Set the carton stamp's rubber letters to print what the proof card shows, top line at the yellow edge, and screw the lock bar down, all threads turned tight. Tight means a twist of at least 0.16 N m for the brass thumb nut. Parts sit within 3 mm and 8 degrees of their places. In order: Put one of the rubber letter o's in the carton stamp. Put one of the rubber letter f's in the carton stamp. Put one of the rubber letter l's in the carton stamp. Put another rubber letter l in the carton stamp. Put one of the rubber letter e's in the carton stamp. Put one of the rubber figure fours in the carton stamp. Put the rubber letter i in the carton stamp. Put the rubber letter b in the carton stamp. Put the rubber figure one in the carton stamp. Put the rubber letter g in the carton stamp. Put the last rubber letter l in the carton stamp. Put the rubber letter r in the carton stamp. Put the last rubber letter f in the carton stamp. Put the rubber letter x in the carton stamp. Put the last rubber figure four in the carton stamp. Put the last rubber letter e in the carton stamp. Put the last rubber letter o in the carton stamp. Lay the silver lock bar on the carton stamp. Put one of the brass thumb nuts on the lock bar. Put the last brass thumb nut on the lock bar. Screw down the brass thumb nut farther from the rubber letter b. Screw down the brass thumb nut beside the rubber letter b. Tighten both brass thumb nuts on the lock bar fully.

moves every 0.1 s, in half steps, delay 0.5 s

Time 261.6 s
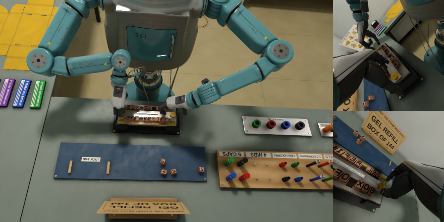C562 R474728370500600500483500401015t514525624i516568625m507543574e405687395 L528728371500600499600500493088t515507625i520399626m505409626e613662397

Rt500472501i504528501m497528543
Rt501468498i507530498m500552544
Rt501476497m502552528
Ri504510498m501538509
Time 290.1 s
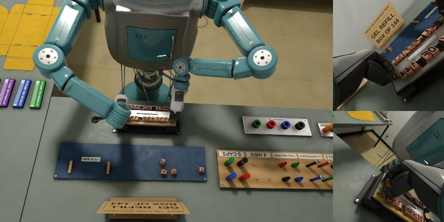C562 R473732370500600503504497600013t510534623i525560624m507564625e420667381 L528732371501600497503503600013t522467624i524438626m505442624e595656384

R501496502500476500500t500498499i500504500m500504500 L498494501500476500500t500504500i500496500m500497499
R500492500498482501500m500501500 L498492501500482500500t500502500
R500492500498488501500i500501500 L498492501500488500500m500498499
R500494500500494500500t501498501 L499494498t499501500i500498499m501498500
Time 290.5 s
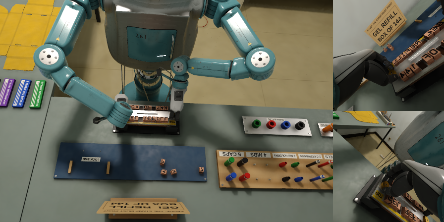C562 R473732371500600502496498600017t510531624i525561624m507565626e421667380 L528732371500600498495502600017t522469624i525436626m505439625e593658383

R500498500t503498501i499500501 L500498500500498500500t496501500i499500499m501498500
Rt504498501i499501501 Lt495501501m501498501
Ri499502500 L500500500t495501501
R500498500500502500500t502497500i499504500m500502500 L500498500t497504501i500497500m501495501
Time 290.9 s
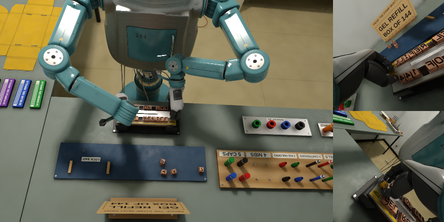C562 R474731371500600502480498598022t510529623i525565624m507568625e424666379 L527731371501600498479502598023t522472624i525433626m505436625e589659381

R500492500500508500500t501491500i499509500m500508500 L500490500500504500500t498510500i500492500m501490500
R497482499500518500500t501488500i500512500m500512500 L504478499500510500500t499512500i500489500m500488500
R492468496500534500500i500510500e468480505 L512462493500522500500i500492500m500491500
R483456493498550501500 L528448488500534500500t499505500
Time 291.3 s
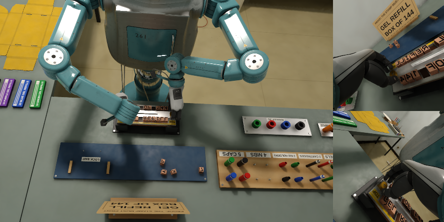C562 R474730371500600502477498597024t512527624i525566625m507567625e424666379 L527730371501600498477502597025t519473624i524432625m506434625e588659381

R463452486498566501500 L554446478502544499500e611440564
R445456477500576500500 L576452468503550501500e634446598
R433462473499582498500 L587456464503554501500e631460621
R430464472500582500500e407482555 L587456464502554499500
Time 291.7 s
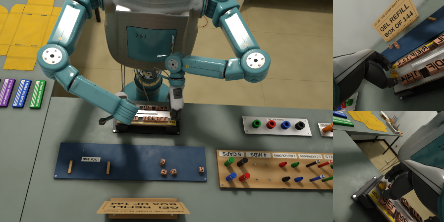C562 R473728371500600502483498599039t514520624i524574625m507574625e423665379 L528728371501600498480502598041t516481625i524425625m506425625e590657382

R430466472500582500500e416480560 L576460468502548499500
R433466473498580501500e423480564 L561466474500540500500
R441472477498570501500e435486560 L543480482500530500500
R450476480500558500500e452488549 L528486488500518500500
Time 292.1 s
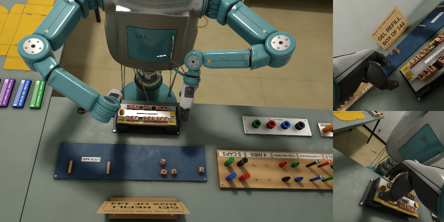C562 R466719368500600501528499596050t515515624i524579625m507579625e408660384 L538717367500600499509501600050t515486625i524421625m506421625e610646394

R465484485500542500500 L514494493499508498500
R478488491500526500500
R490496495500512500500
hold
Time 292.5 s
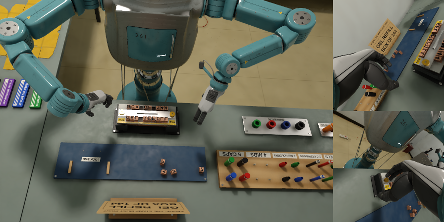C562 R452711362500600500577500564050t515515624i524579625m507579625e390656397 L554709360500600500543500591050t515486625i524421625m506421625e627642416

R500500500
hold
hold
hold
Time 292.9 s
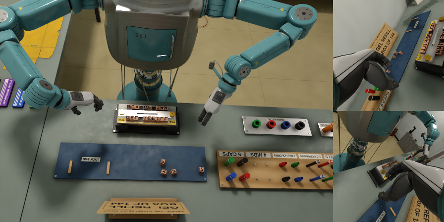C562 R444707359500600500594500535050t515515624i524579625m507579625e382655405 L557707359500600499550501587050t515486625i524421625m506421625e629642419

hold
hold
hold
hold
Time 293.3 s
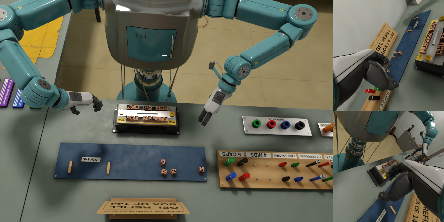C562 R443707359500600500594500533050t515515624i524579625m507579625e382655405 L557707359500600499550500587050t515486625i524421625m506421625e629642419

hold
hold
hold
hold
